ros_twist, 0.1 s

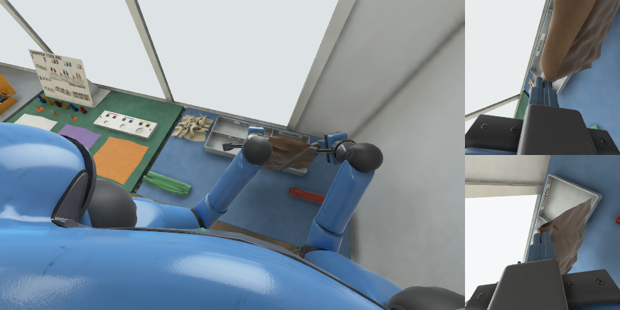R 551 -194 355, 68 16 -72, -61 -42 -67, 2. L 499 61 355, 69 15 -71, -69 -14 -71, 3. Base. Camera 95 20 896, 49 15 -86, 29 -96 0

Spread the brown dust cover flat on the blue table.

right_twist: {linear: {x: -0.004, y: 0.015, z: -0.012}, angular: {x: -0.47, y: -0.07, z: 0.45}}
right_gripper: {position: 0.000}
left_twist: {linear: {x: 0.009, y: 0.017, z: -0.007}, angular: {x: 0.00, y: 0.01, z: -0.04}}
left_gripper: {position: 0.001}
cmd_vel: {linear: {x: 0.000, y: 0.000}, angular: {z: 0.00}}
